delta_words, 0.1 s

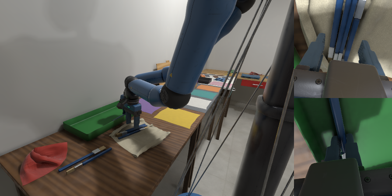R -124 432 950, -14 99 9, -83 -17 53, 13. L -62 407 752, 1 100 0, 65 0 -76, 62. Base. Camera 456, 1 32 95, 100 -4 0

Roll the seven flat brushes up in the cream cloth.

R down 3 close 13 L down 8 close 2 B500500500
